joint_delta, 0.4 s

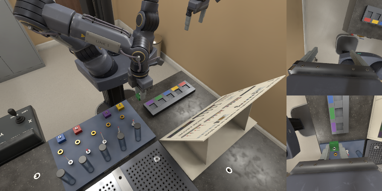R joints 24 26 48 109 -41 69 -38, 407 -163 121, -1 0 -100, 99 -14 -1, 29. L joints -13 -10 -11 109 -22 82 5, 311 301 239, 0 0 -100, 0 -100 0, 110. Torso joints 496. Base. Camera 762 -464 664, -48 43 -77, 67 74 0

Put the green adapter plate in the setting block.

R348640448421433496615471 L500500500500500501500500 B500500500
